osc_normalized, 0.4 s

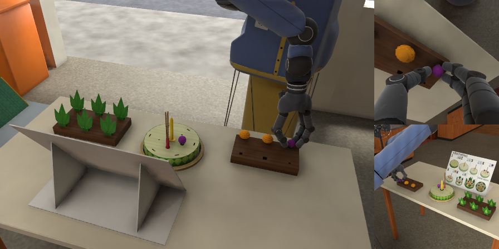R 563 245 863, 17 17 -97, -71 71 0, 23, tips 0 -24 177, 15 22 178, -15 22 178. Base. Camera 1451 359 1542, -69 -41 -60, -52 85 2

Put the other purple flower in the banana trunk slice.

[0.000, 0.000, 0.000, 0.000, 0.000, 0.000, 0.99, 0.000, 0.019, -0.005, 0.000, -0.014, -0.004, 0.000, -0.050, -0.006, 0.000, 0.000, 0.000]
